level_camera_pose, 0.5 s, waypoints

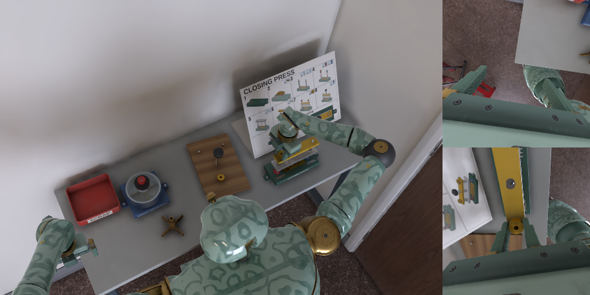R 263 1412 861, 0 100 0, 57 0 -82, 26. L -381 1328 436, 0 100 0, 91 0 42, 110. Base. Camera 1559, 3 85 53, 100 -3 0
R566853465500600500557500418026 L405832359500600500591500542110 B500500500

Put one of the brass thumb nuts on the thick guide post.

R566853465500600500446500416000
